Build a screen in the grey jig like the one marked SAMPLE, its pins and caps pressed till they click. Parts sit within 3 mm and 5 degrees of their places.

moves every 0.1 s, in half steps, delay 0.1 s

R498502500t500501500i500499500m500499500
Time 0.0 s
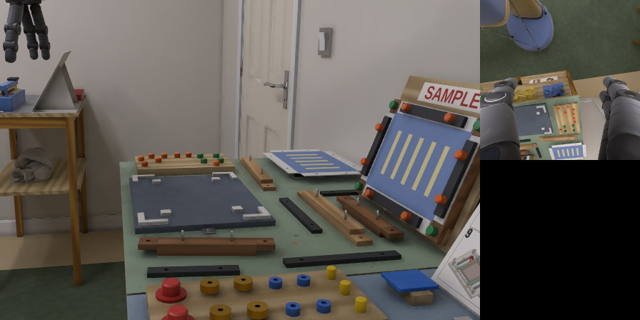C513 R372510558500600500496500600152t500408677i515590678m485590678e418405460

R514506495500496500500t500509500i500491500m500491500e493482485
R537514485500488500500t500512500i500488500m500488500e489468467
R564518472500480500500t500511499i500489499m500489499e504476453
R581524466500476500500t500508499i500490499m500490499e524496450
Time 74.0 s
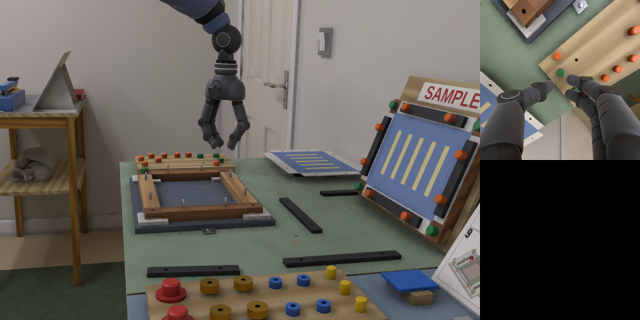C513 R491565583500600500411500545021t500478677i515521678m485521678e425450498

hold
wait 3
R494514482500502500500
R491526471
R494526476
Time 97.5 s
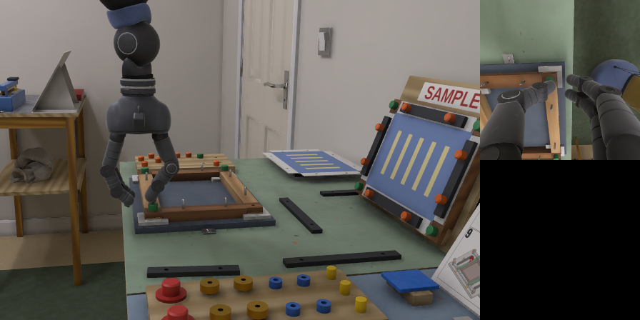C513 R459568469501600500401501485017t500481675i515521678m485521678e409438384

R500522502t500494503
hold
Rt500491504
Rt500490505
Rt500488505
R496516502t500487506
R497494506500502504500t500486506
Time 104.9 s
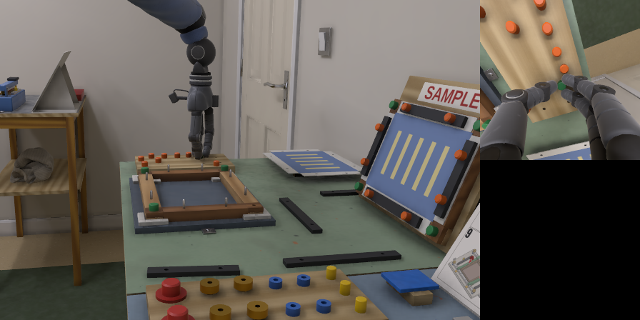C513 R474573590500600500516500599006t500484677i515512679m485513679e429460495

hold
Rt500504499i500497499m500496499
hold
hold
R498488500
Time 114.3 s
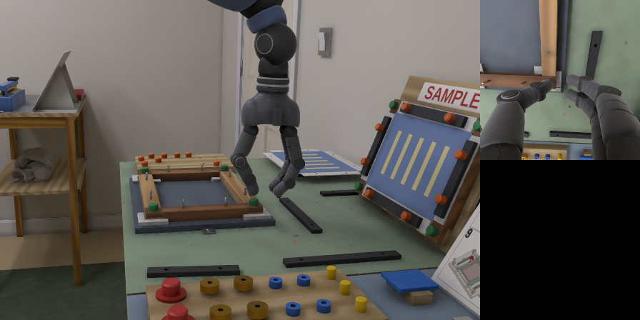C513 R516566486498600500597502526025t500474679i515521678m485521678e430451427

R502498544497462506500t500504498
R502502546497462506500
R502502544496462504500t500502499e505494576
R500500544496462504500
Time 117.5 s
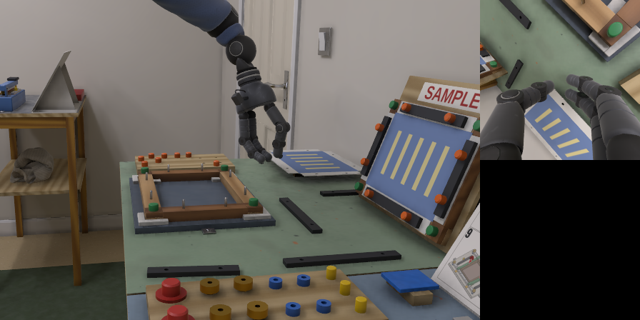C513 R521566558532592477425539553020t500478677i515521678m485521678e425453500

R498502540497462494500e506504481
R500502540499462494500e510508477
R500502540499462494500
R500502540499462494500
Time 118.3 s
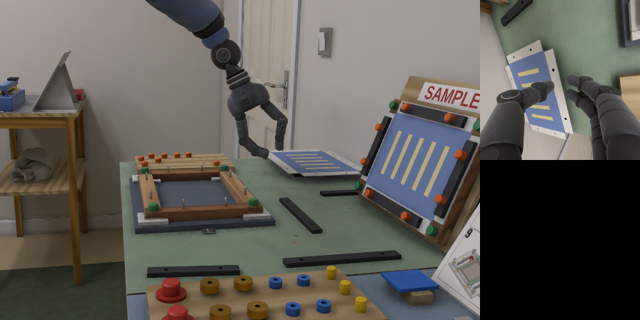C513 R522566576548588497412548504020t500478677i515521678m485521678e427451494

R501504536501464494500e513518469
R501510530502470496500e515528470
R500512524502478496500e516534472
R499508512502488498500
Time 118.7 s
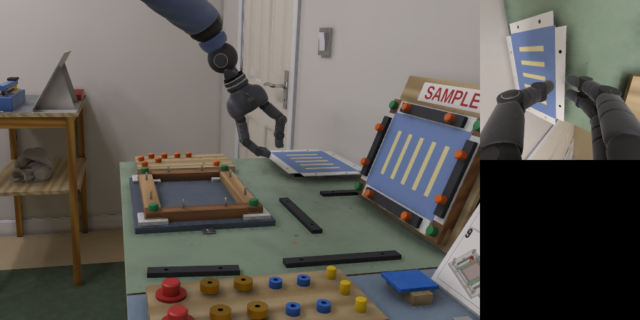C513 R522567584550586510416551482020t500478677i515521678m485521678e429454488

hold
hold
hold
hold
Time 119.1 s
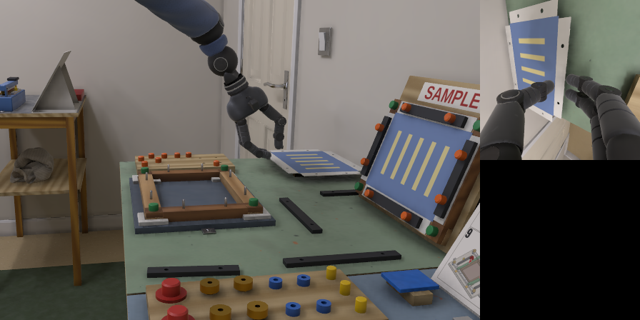C513 R522568586550585513417552478020t500478677i515521678m485521678e431456485

hold
hold
R498500500
R498500498
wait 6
R506518503
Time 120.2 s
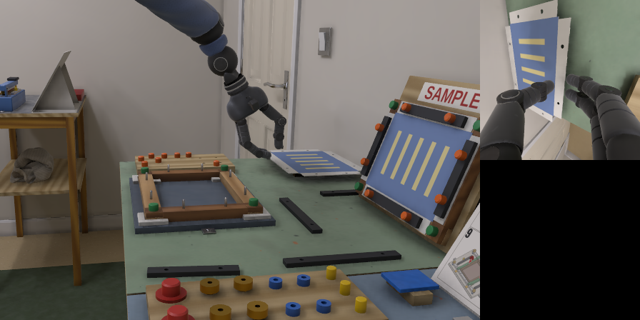C513 R522568585550585513417552478020t500478677i515521678m485521678e431456485

R514534505
R512540505
R506532501
R510518501
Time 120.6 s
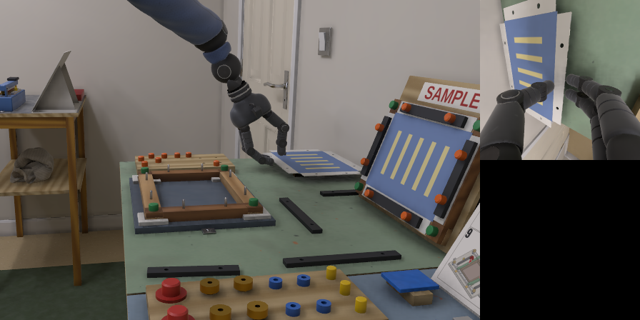C513 R525574586550586513417552478020t500478677i515521678m485521678e431461487

R518506504
R525500508
R523500508502500498500e503526510
R517500507503500492500e507528493
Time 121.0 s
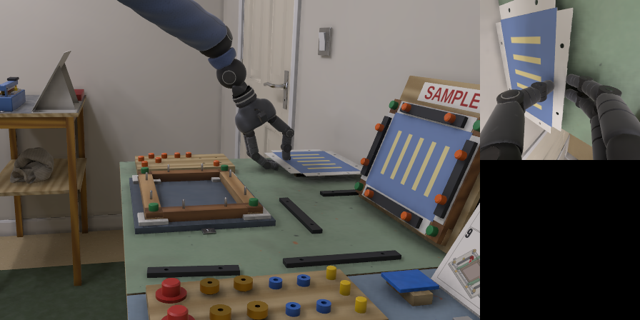C513 R529576587550586513417552478020t500478677i515521678m485521678e431464490

R508500503505500484500e510522479
R504498502506500475500e507506471
R502498500507500469500
R502496502509500469500
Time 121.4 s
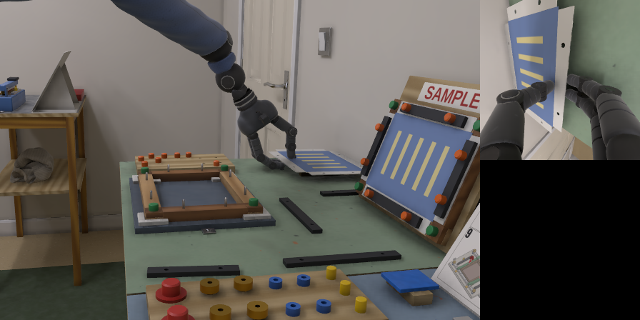C513 R532576588559579515423561480020t500478677i515521678m485521678e433468486

R504494504508500473500
R512494503504500482500
R519496506503500488500
R525496508
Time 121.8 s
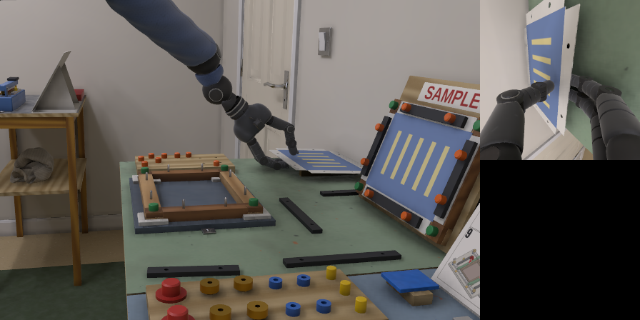C513 R534574588573566519436575483020t500478677i515521678m485521678e434468482

R527496508502500496500
R516496505
hold
hold
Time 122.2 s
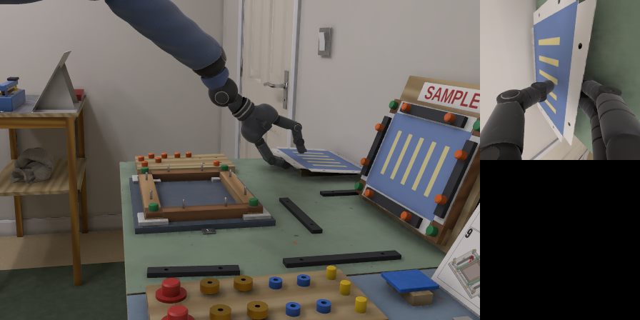C513 R539574590575564519438577484020t500478677i515521678m485521678e433470484

hold
hold
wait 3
Rt500517495
Rt500518493
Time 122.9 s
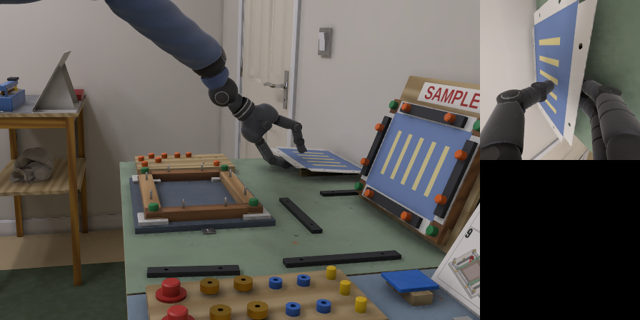C513 R539573590575563520439577484020t500479676i515521678m485521678e433469484

Rt500518493
Rt500515493
Rt500513495
Rt500508496
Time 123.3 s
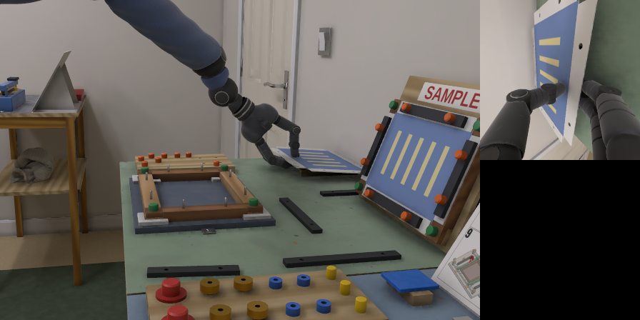C513 R539573590575563520439577484000t500501668i515521678m485521678e433469484

Rt500509496
Rt500509496
Rt500509496
hold
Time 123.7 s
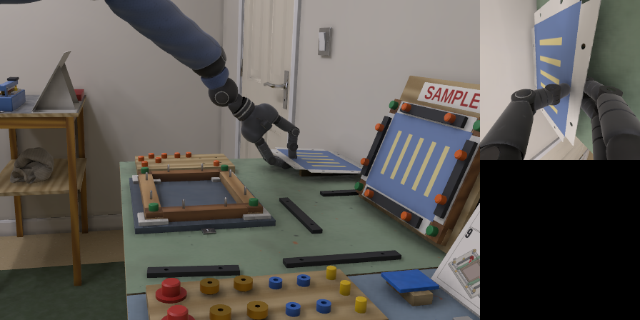C513 R539573590575563520439577484000t500507667i515524679m485524679e433469484

Rt500506497
Rt500503497
R496500500
R484498497
R475492494500500500500
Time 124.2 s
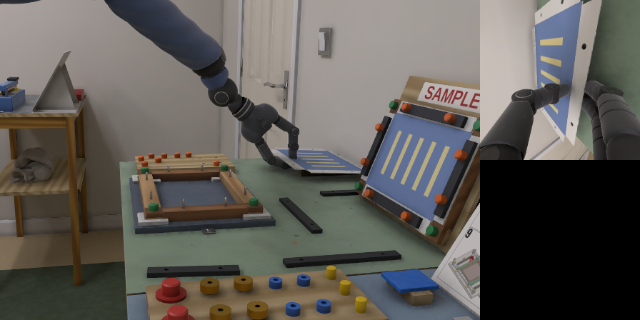C513 R539573590575563520439578484000t500507667i515525679m485525679e433469484

R478480496501500494500
R490472499503500488500t500501497
R494470501503500486500t500501496
R496472500503500488500t500502495
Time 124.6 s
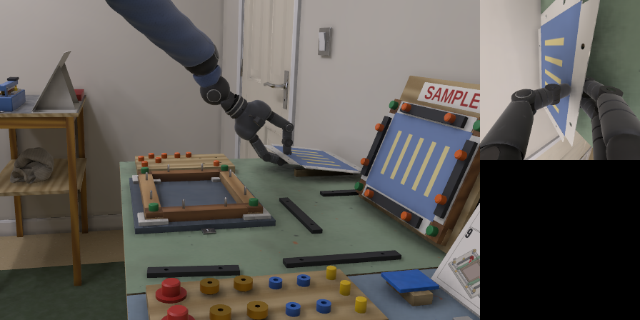C513 R535569589578559520443581485000t500507666i515524679m485524679e434466481

R498482502503500492500t500504494
R498494500t500505495
Rt500506497
R498500500
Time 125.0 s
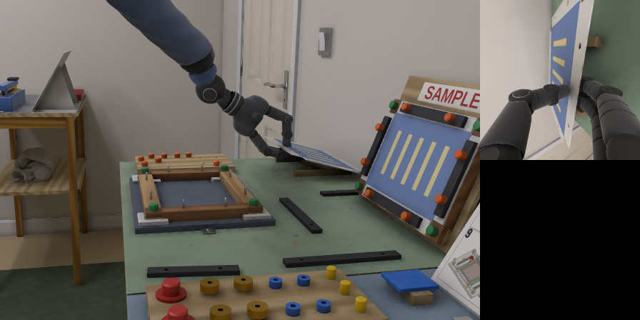C513 R535565589581554521448584487000t500507662i515524679m485524679e434464479

Rt500501503i500492500m500492500
Rt500501502i500486495m500486495
Rt500500503
Rt500505496i500488495m500488495
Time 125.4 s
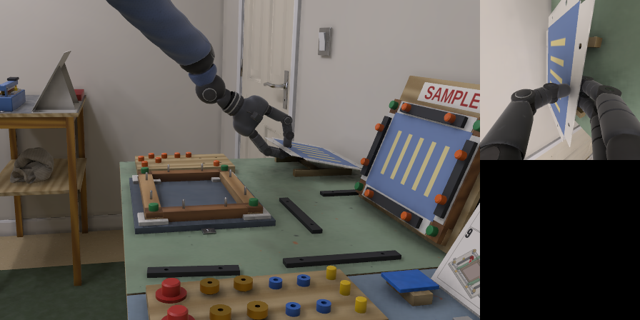C513 R535565589581554521448584487000t500506666i515522680m485522680e434464479

Rt500504496
Rt500503497
Rt500505495
hold
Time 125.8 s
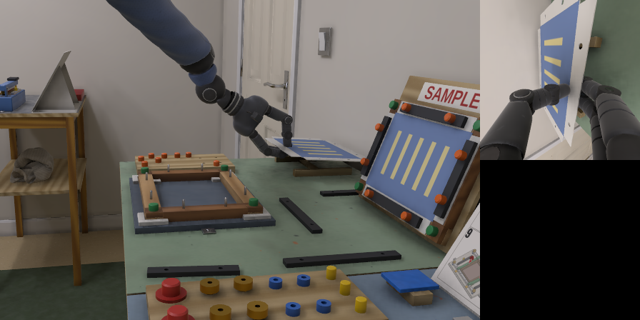C513 R535565589581554521448584487000t500506665i515520679m485520678e434464479

hold
hold
R498486500e496488504
R498470500
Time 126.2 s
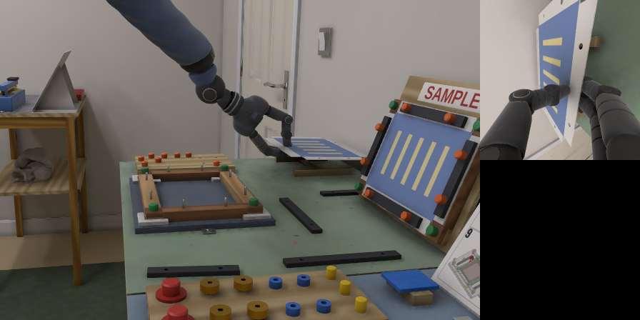C513 R535565589581554521448584487000t500507664i515520678m485520678e434464479

R498462502
R498466502
R498480500
R498494500
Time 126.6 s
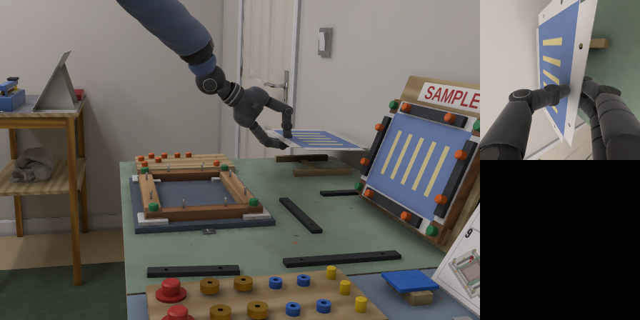C513 R535559589581554521448584487000t500507664i515520678m485520678e433460479

hold
hold
hold
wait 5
R480500482
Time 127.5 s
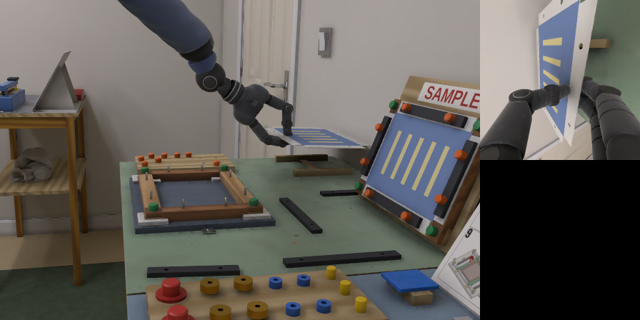C513 R535558589581554521448584487000t500507664i515520678m485520678e433459479

R462500459
R446498439498500502500
R437500429e498464432
R431500424
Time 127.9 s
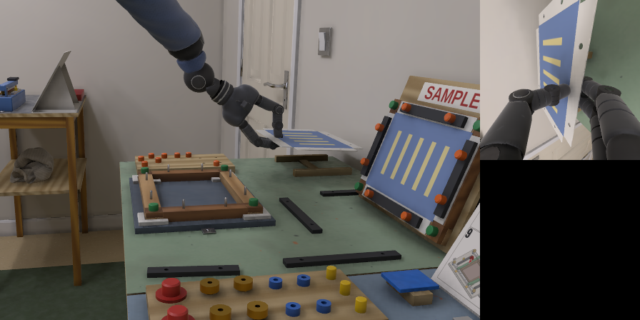C513 R527558579581555521447584486000t500507664i515520678m485520678e433456470

R429502422500500502500
R429500422498500504500
R431502422498500504500e491474428
R431500424e490474433
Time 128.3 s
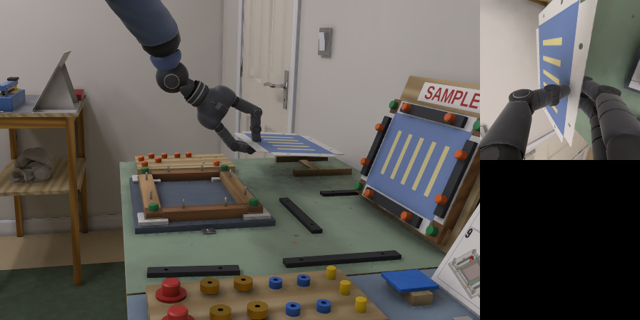C513 R512558562580556521446583486000t500507664i515520678m485520678e432449454

R429500424498500502500e488476431
R429502424498500504500e486478433
R431504424e484478433
R431500424498500504500
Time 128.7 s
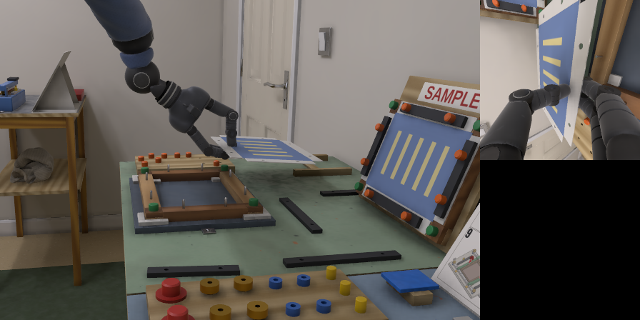C513 R497558545579558521444582486000t500507664i515520678m485520678e430444439

R429502422
R431500424
R429502422498502502500e478482436
R429502424498502504500e476480440
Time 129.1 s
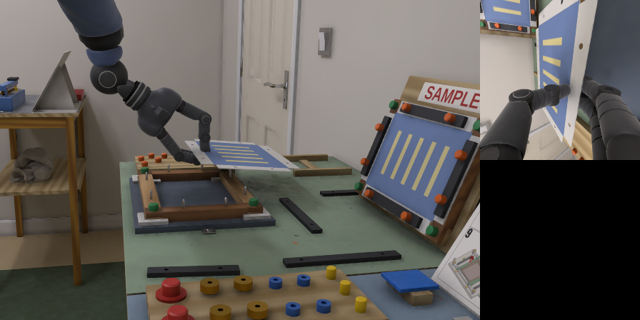C513 R483558528578559521443581485000t500507664i515520678m485520678e426440424

R429502424e474484434
R431502424498500502500e472486432
R433504428498500502500e477514422
R447508443e485540419
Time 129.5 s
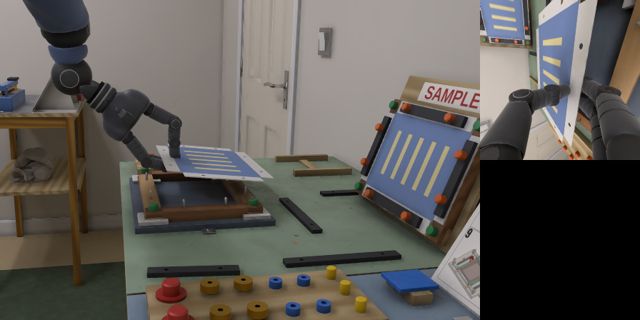C513 R468559512577561521441580485000t500507664i515520678m485520678e420437410

R462516459498502502500e490538437
R480512480
hold
R496500502500500500500
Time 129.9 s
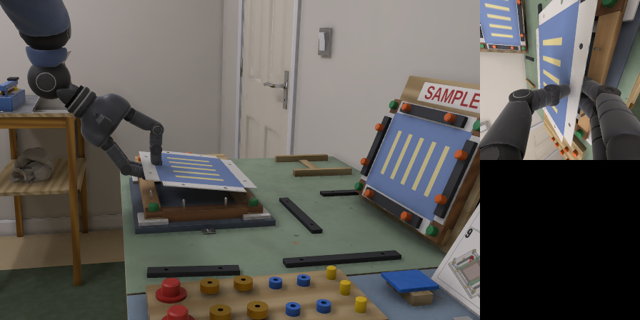C513 R462561504576562520440579484000t500507664i515520678m485520678e418443398

hold
hold
hold
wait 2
R498500504
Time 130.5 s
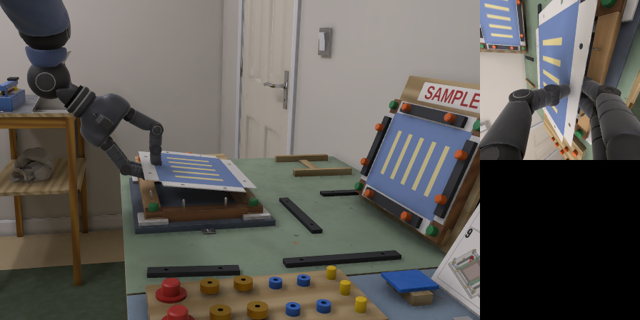C513 R461561504576562520440579485000t500507664i515520678m485520678e418443398

hold
hold
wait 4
R498504504
R500506504498502500500
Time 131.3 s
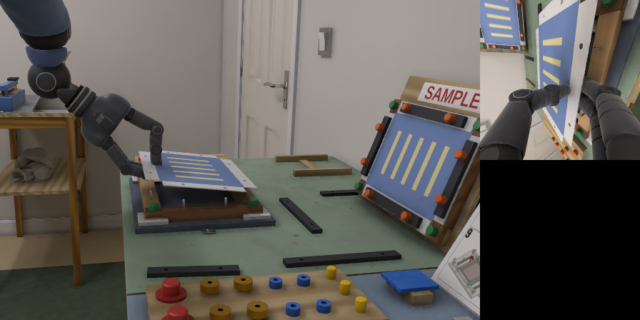C513 R462561504576562520440579485000t500507664i515520678m485520678e418443398

R500506502
R500506502
R498508500
R498508502
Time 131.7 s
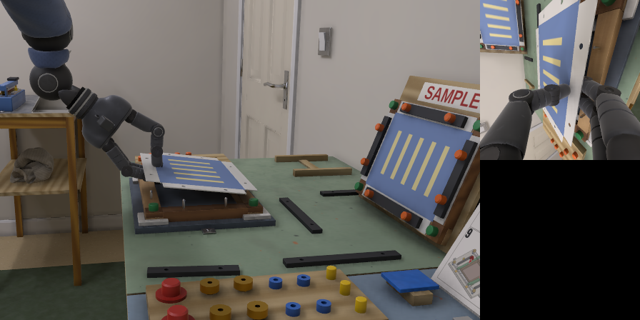C513 R462562505576562519440578485000t500507664i515520678m485520678e419443400

R498508502
R498508502
R498510502
R498512502
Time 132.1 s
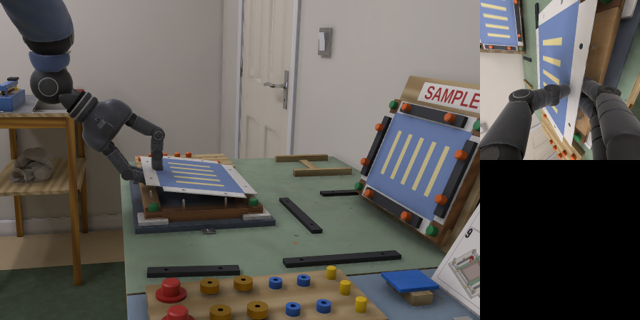C513 R462564504576562519440578484000t500507664i515520678m485520678e420445400

R496514502
R496514502
hold
hold
